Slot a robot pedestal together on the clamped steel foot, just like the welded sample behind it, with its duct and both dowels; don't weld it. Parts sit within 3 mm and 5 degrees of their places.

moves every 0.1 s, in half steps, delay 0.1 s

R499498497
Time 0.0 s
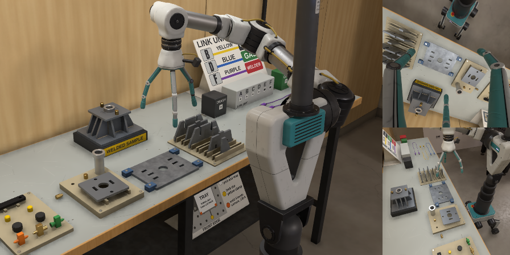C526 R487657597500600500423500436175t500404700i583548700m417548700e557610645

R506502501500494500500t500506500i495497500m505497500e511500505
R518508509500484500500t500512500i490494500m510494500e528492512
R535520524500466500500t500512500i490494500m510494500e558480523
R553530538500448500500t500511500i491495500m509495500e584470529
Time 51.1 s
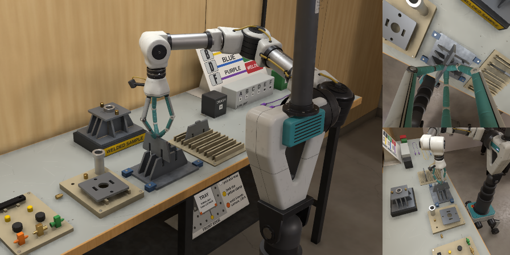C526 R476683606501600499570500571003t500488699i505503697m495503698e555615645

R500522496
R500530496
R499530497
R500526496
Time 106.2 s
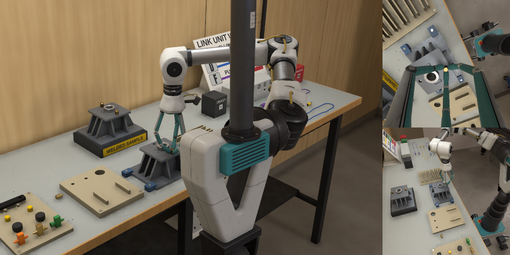C526 R488695602499600499474498403011t500487698i510505698m491505698e575616624

R500474496t500501500i499500500m501500500
R500458496t500497500i502501500m498501500
R500448496m497501500
R501450498t500497500i503501500e512480495
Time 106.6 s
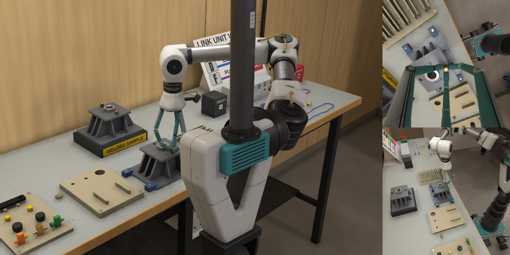C526 R488692602499600499474498403014t500485698i511506699m490506698e575615623

R499458497i504502500m495503500
R499472497t500498501i504503501m496503501
Rt500498501m496503501
Rt500498501
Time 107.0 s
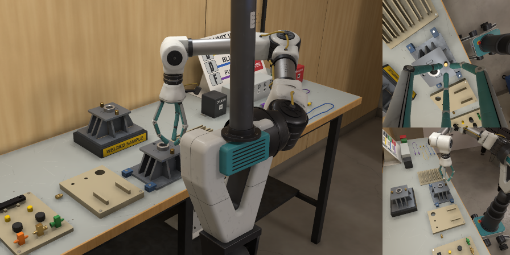C526 R488685602499600499474498403023t500482698i516509699m484509698e575612623

Ri501500500
Ri501500500
hold
B500501500
B500507500
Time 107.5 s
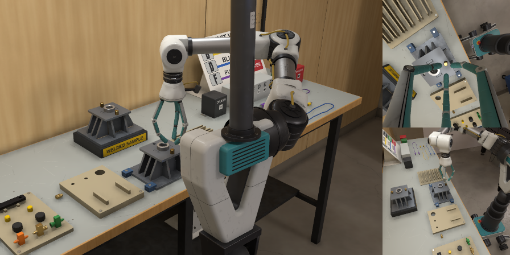C526 R488685602499600498474498403027t500480699i517510699m483510699e575612622

B500517500
R496496494500500500500 B500530500
B500542500
B500551500
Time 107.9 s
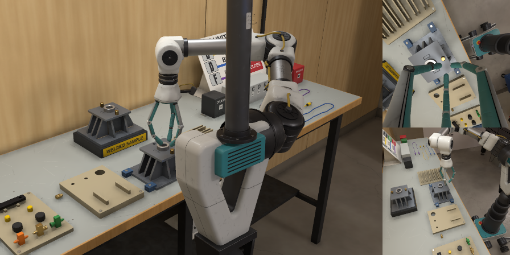C526 R483685597499600498474498403027t500480699i517510699m483510699e569611619

B500558500
B500563500
B500567500
B500567500
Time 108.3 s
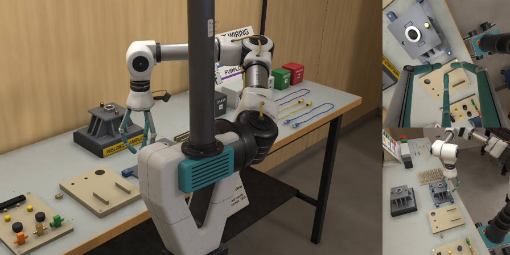C526 R459684578499600498474498403027t500480699i517510699m483510699e545611599

B500565500
B500560500
B500554500
B500545500
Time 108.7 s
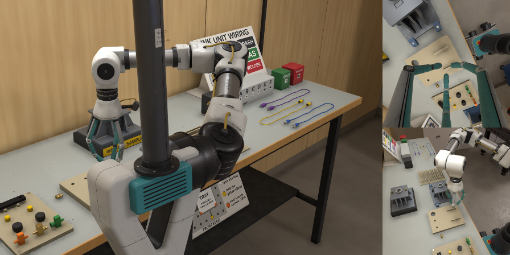C526 R441684563500600498474498403027t500480699i517510699m483510699e531612586

B500535500
B500524500
R505500503 B500512500
hold
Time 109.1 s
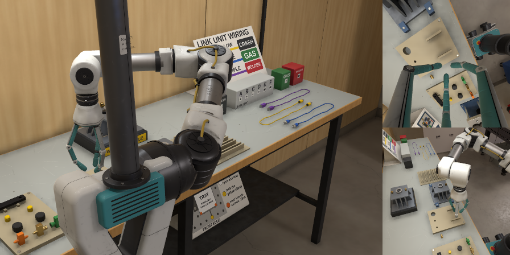C526 R431684554500600499474498403027t500480699i517510699m483510699e520612576

hold
hold
hold
hold
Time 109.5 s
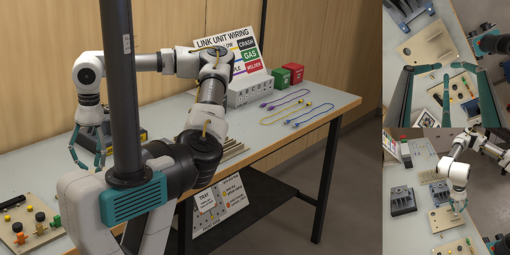C526 R432685556499600498474498403027t500480699i517510699m483510699e520612576

hold
hold
hold
hold
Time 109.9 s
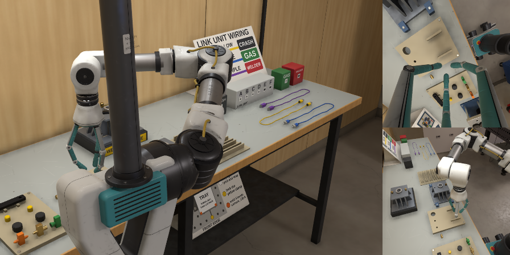C526 R431685555499600498474498403027t500480699i517510699m483510699e518612575

R489502499505504494500t500501500i499500500m501500500
R475506501513510488500t500503499i495497499m504498499
R453514503524520479500t500501500i499500500m501500500
R436522506532528471500t500499500
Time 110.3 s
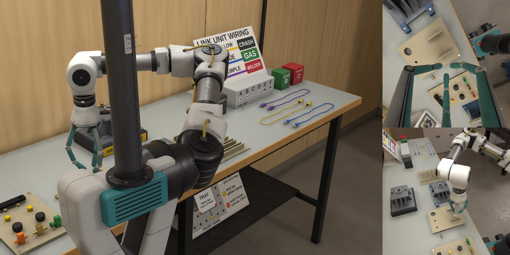C526 R429686556504600503470504405022t500482699i515508699m485509699e511610576

R421528510542536465500
R411532511549538464500
R409536512554540464500i501500500
R409542512557538466500
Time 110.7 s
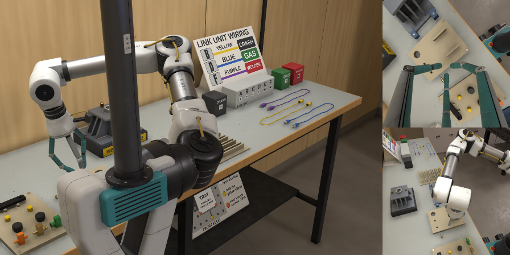C526 R418691560526594522456532416026t500480699i516510699m484510699e481604571

R410552515561538468500
R411564513564534472500
R421580510556528477500
R436590508548522484500
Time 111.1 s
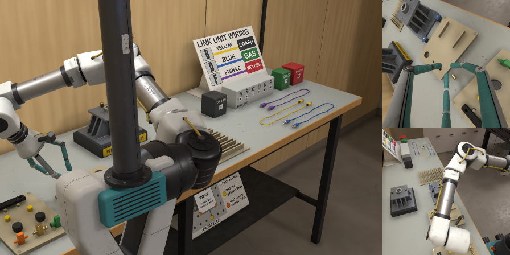C526 R407698563545580540450560438026t500480699i517510699m484510699e457607562

R460582504532514489500
R480566504
R493540501
hold
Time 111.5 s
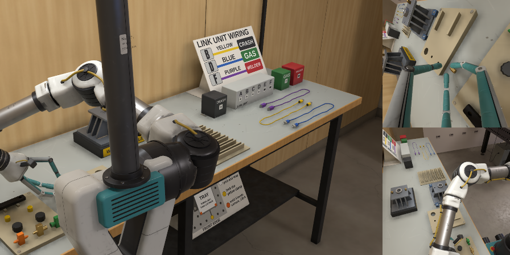C526 R401709565554568549450573453026t500480699i517510699m484510699e439618552

R499506497502498501500
hold
hold
hold
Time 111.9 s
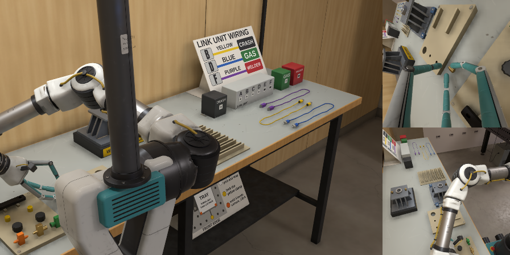C526 R401711565554568550450573453026t500480699i517510699m484510699e438620551

hold
R503508495500496500500
R502518492500492500500
R504524493500490500500
R501522494500490500500
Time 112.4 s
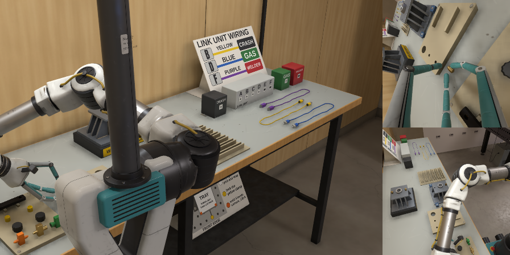C526 R401713565552568551451573452026t500480699i517510699m484510699e438620551

R500518496
R499514497
R499510497
hold
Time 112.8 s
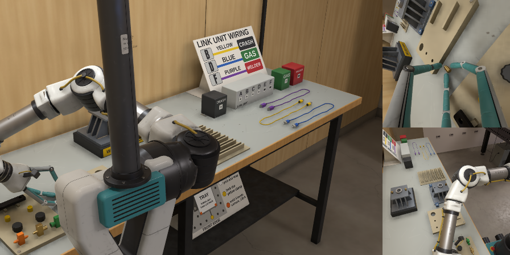C526 R401716565551568553453573451026t500480699i517510699m484510699e438622551

hold
Rt500502501i498500501m501500501
Rt500504501i496499501m503499501
Rt500505500i495499500m503499501
Rt500503499i496499499m503499499
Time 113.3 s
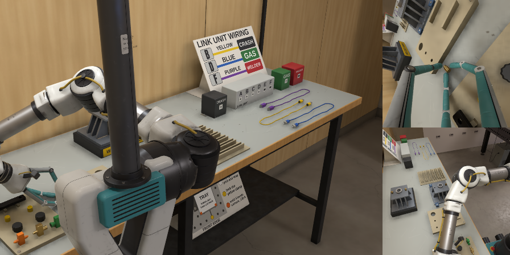C526 R401716564550568553453573451022t500483700i515507700m485508699e438622551

Rt500505498i493497498m506497498
hold
hold
Rt500501500
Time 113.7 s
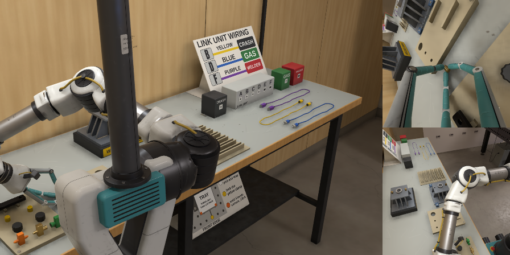C526 R401717565550568553453573450012t500489698i511505699m488506699e438622551

hold
Rt500497502i501502501m501501501
hold
R501492498t500498501m501501501
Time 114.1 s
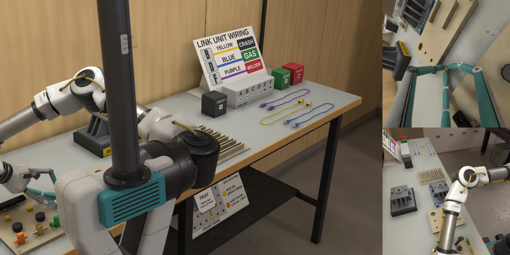C526 R401717565550568553453573450013t500489699i512505699m487506699e438622551

R502488496i499502500e499490497
R502484496m502501500
R499482497i499501499
R499486497i499500499m502500499
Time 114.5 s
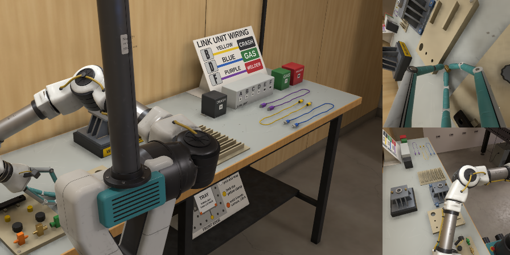C526 R401716564550568553453573450016t500487700i512508700m487507700e438621551

Ri498499499
Rm502499499
Rm502499499
hold
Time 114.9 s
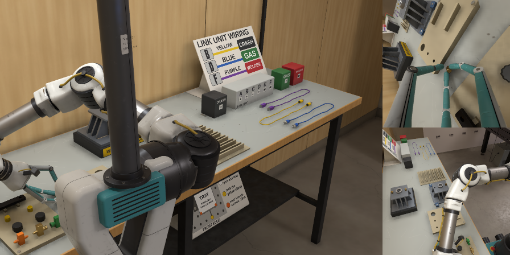C526 R401714565550568553453573450016t500487700i513508700m488508700e438620551

Ri497498499m502499499
hold
hold
hold
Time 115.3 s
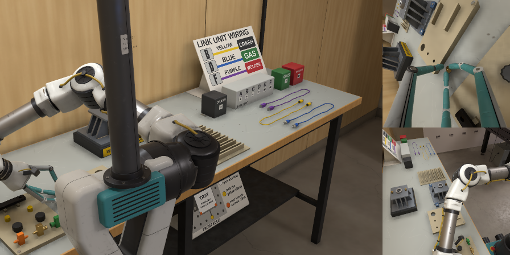C526 R401714565550568553453573450015t500487700i512507699m488507699e438620551

R501496498495500506500
R504494500487500513500
R507490504477500524500i497499499
R508488506469500531500
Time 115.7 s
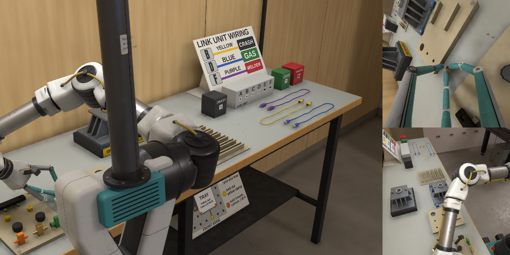C526 R401714564548572550450569448015t500487700i512507699m488507699e442618554

R511488510461500538500i496499500
R512488511453500544500
R512486511450500546500
R512482511449502548500i497499499m503499499
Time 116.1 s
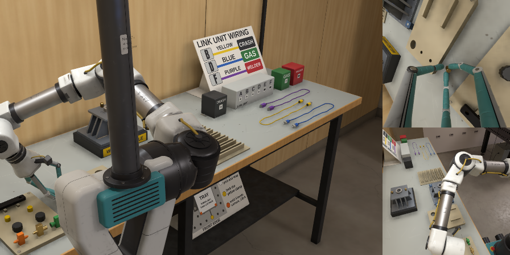C526 R401714565534587536440550437015t500487700i512506700m488507700e455616563

R512480511452500545500
R512478508456500543500
R508480506465500534500
R504484504474500525500m504500499
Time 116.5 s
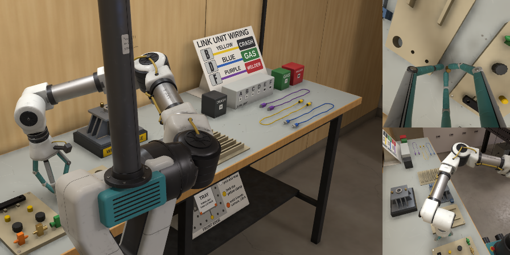C526 R402713565511599512432516429014t500487700i511506700m488506699e478618574

R502490501
R501494498492500507500
Ri497500498
hold
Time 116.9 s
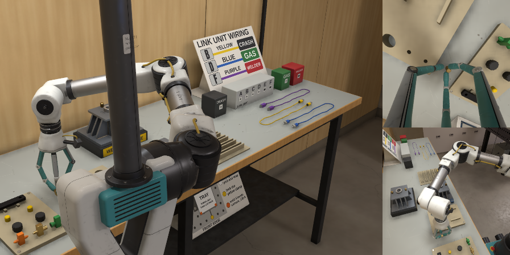C526 R402711566500600501431501428014t500487700i512506700m488507699e488621577

hold
R499498497m504499499
hold
Ri497501500
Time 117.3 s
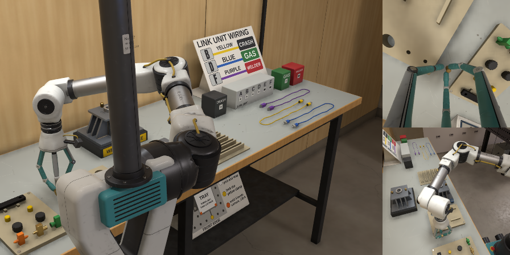C526 R402711565500600500431500428014t500487700i512506699m488507699e489622577

hold
hold
hold
Ri496499499
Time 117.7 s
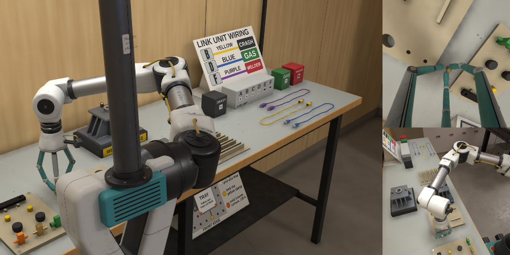C526 R402711566500600500431500428015t500487700i512508700m488507699e489622577

R499498497
R496504494
R494508490
R492512489i496499499
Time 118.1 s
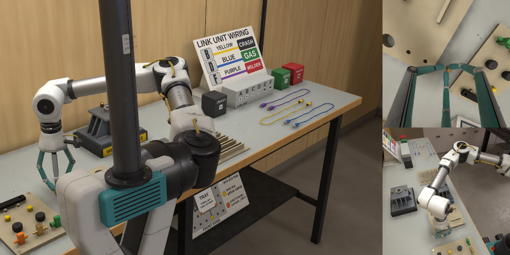C526 R402711565500600500431500428015t500487700i512507700m488507699e489622577

R492512489
R496512494i496498499
R499508497
R502504501
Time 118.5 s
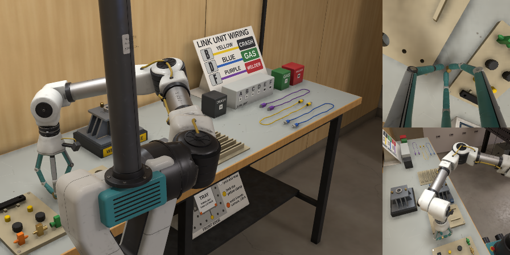C526 R400713564500600500431500428015t500487700i512507700m488507699e487623577

R504502502
Rm504500500
Rt500496500i499501499m501502500
Rt500492500i504504499m496505500
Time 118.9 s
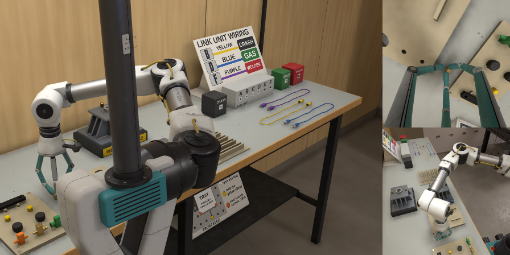C526 R401714565500600500431500428014t500487700i512506700m488507700e487623577

Ri505505499m495505499
R501498498i505504500m494504500
Ri503501501m496501500
Ri502500501m498499500
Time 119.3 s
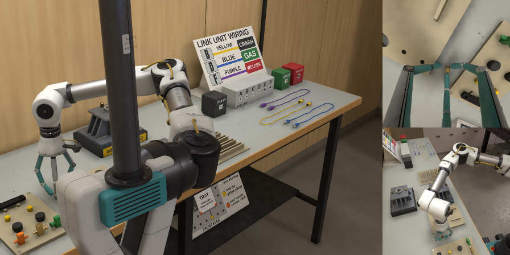C526 R401714565500600500431500428029t500479700i517511699m483512699e488623577

hold
hold
hold
hold
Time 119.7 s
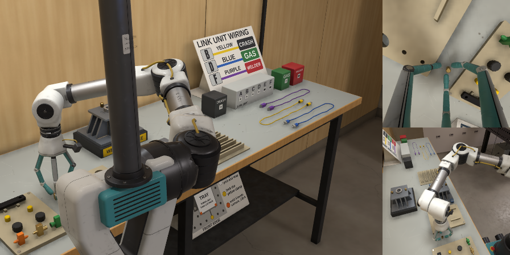C526 R401714565500600500431500428030t500479700i519511700m481511699e488623577

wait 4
R496500494
R496502491
R494504490
R494504490
hold
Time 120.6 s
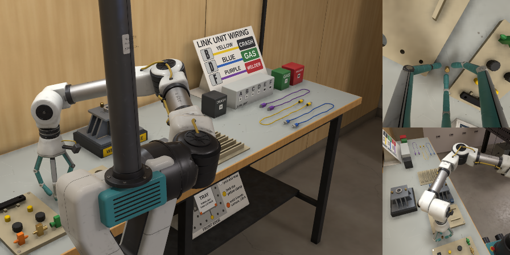C526 R400715564500600500431500428030t500479700i519511700m481511699e487623577

hold
hold
Rt500503500i498498500m502499500
Rt500509500i493495500m507496500
Rt500503500i498499500m502499500
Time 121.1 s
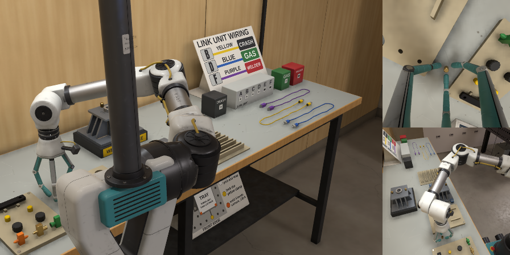C526 R400715564500600500431500428029t500479700i518511700m482511699e486624577

Rt500506498i492496498m508496498
Rt500503500i498499500m502499500
Rt500504500i496498500m503498500
Rt500503501i498498501m502499501
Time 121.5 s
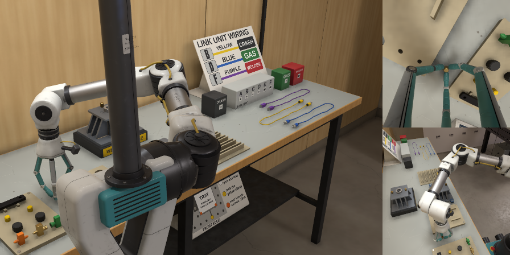C526 R400715564500600500431500428013t500487699i511507699m489507698e486624577

Rt500501500i499499500m501499500
Rt500508497i490494496m509494496
Rt500515494i482490492m518489492
Rt500516493i480488490m520488491
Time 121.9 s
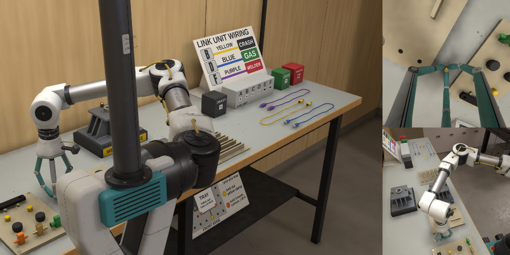C526 R400715564500600500431500428011t500489699i510506699m489506699e486624577

Rt500516493i478487489m521488490
Ri478487489m522487490
Rt500516494
hold
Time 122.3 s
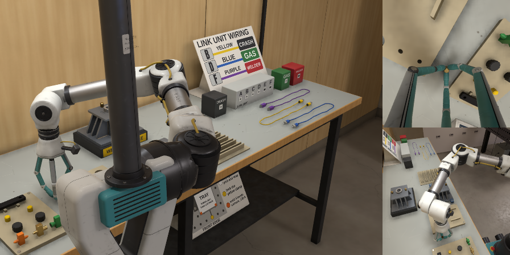C526 R400715564500600500431500428008t500491698i509505699m490506698e486624577

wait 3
R499496497
R499490497
R499482497
R500474496
R500474496
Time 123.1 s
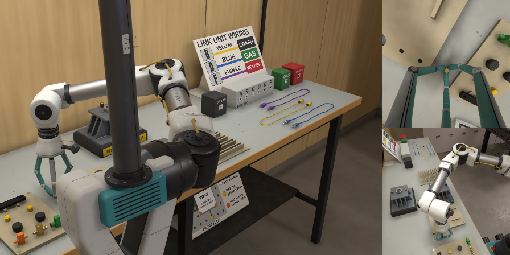C526 R400714564500600500431500428008t500491698i509505699m490506698e486623577

R500480496
hold
hold
Rt500515494i477488489m522488489
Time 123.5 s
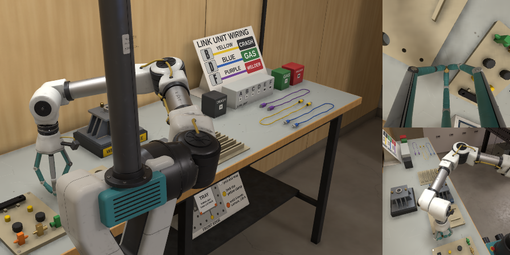C526 R400711564500600500431500428008t500491698i509505699m490506698e487622577

hold
hold
R499478497
R499454497e502476496
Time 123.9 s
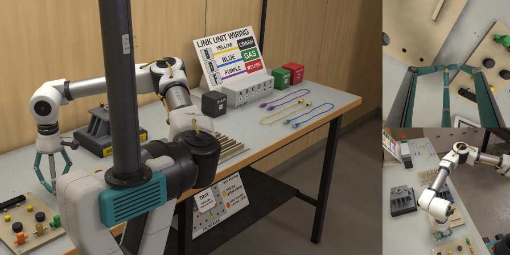C526 R400711564500600500431500428008t500491698i509506699m490506698e487622577

R501418498
R506390501500502500500
R524378514500506500500
R548382533500510500500
